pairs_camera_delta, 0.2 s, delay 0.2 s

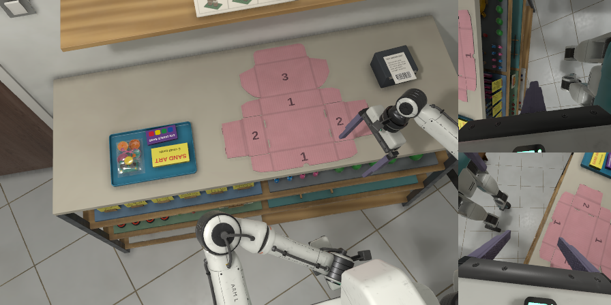R 384 5 1310, -32 51 80, -41 -84 37, 128. L 261 305 1250, 4 15 99, 41 90 -15, 0. Base. Camera 2240, -7 -38 -92

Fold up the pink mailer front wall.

R: position x=-2 y=-2 z=+3 rotation rx=-0.3 ry=+0.2 rz=-0.1 | L: position x=-1 y=-2 z=+2 rotation rx=-0.2 ry=+0.1 rz=-0.1 grip=+1 | base forward=+90 left=+6 turn_left=+8.0
